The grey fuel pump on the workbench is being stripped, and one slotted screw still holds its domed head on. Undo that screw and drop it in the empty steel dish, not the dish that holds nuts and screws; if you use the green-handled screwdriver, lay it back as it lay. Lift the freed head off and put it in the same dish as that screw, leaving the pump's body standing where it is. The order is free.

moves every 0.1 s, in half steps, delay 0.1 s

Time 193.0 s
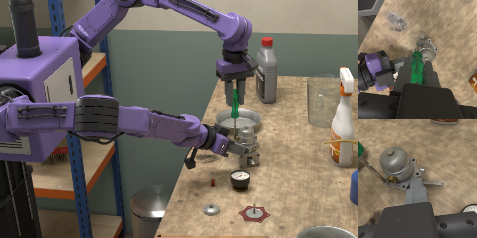C525 R538704625573553542550499414000e452636543 L533673638500600500596500529023e463600679

L503492499500550500500
L504494500500598500500
L504500500500634500500
L504502500500646500500
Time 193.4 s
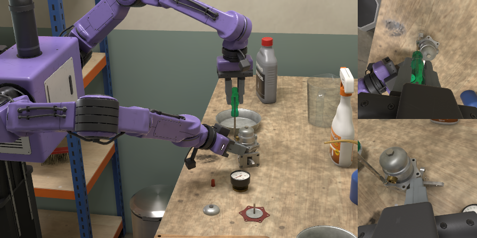C525 R538704625573553542550499414000e452636543 L533672638500600500600500494023e464600681

L502502501499650502500
L502502501499650502500e524524541
L502502501500650500500
L504502500500648500500
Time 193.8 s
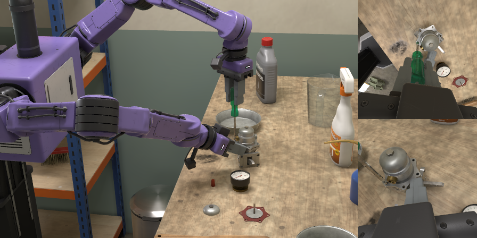C525 R538704625573553542550499414000e452636543 L533672638500600500557500418023e467602687

L504502500500648500500e525530535
L504502500500650500500
L504502502500650500500
L504502502502650501500e522538527
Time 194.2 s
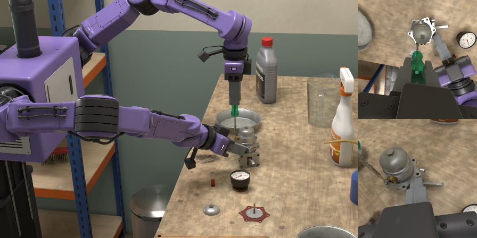C525 R538704625573553542550499414000e452636543 L533672638500600500472500404023e472607693

L503502499502650501500
L504502500500650500500
L504504500500650500500e519538521
L504502500500650500500
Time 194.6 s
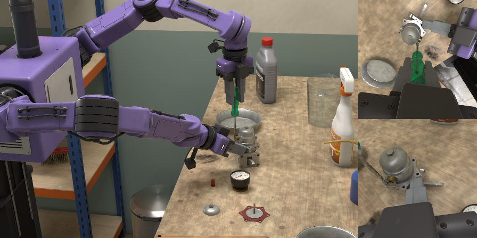C525 R538704625573553542550500414000e452636543 L534672638500600500407500462023e475614697

L503502499500650500500
L504502497500650500500e516540513
L504504500500648500500
L504504500500648500500
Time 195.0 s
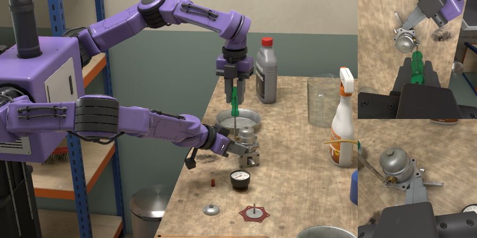C525 R538704625573553542550499414000e452636543 L533672638500600500413500549023e478620700

L504502500500650500500e514540507
L504502497500650500500
L504502497500650500500
L503502499500650500500e513544502
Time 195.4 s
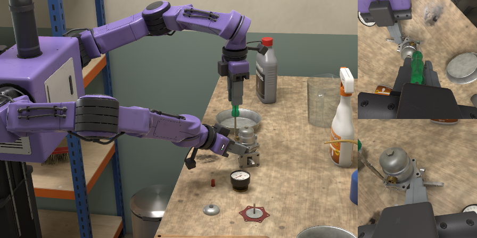C525 R538704625573553542550499414000e452636543 L534672637500600500484500599023e481627702

L503502499500650500500
L503504499500650500500
L503504499500650500500e510540494
L503504499500642500500
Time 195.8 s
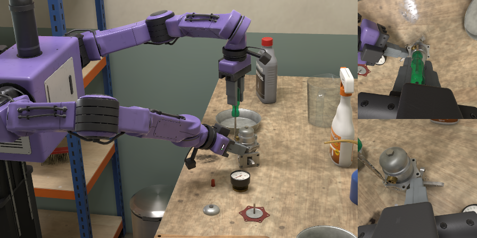C525 R538704625573553542550499414000e452636543 L534672637500600500568500574023e482634702

L503502499500600500500
L503502499500552500500
hold
hold
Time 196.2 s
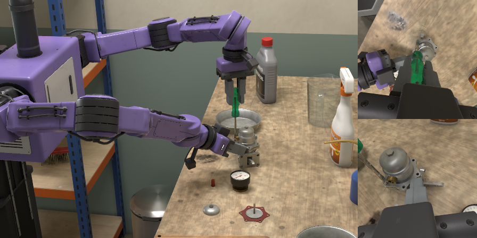C525 R538704625573553542550499414000e452636543 L534672637500600499596500527023e483639701

hold
L504508500
L504512500
L503512504
L501508507
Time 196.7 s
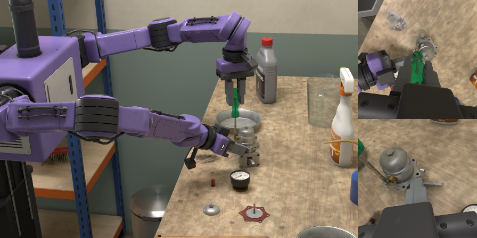C525 R538704625573553542550499414000e452636543 L534673637500600499596500527023e483639701

L500508509
L502508510501492503500
L504508504503450504500e498492499
L505508498503402504500e496476496
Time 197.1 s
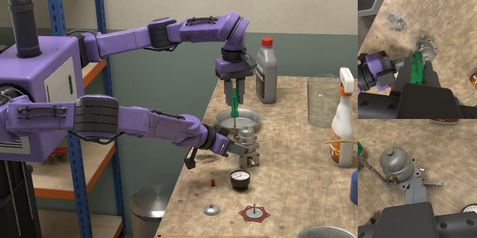C525 R538704625573553542550500414000e452636543 L533673638501600498596500528023e483639703

L506504496504366502500e493466496
L505504498502352501500
L504504500500350500500
L506504501500350500500e491462500
